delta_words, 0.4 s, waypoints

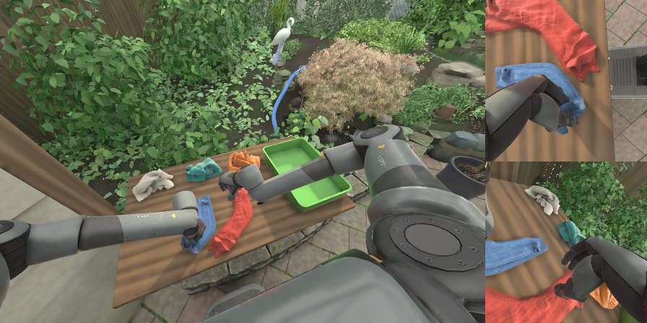R -61 623 394, 0 100 -1, -70 1 72, 40, tips 17 19 124, 26 75 125, 6 75 125, -15 75 121. L -209 696 200, -40 72 -56, -42 -69 -59, 1, tips 17 -40 122, 24 -58 124, 6 -58 124, -13 -54 121. Base. Camera 747, 0 73 68, 100 0 0

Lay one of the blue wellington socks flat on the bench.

R right 0 open 1t500501500i500500500m500500500r500500500 L right 8 down 10 away 11 tipnear 9 tipleft 7 close 1t501493497i500504499m500501499r500500500 B500500500
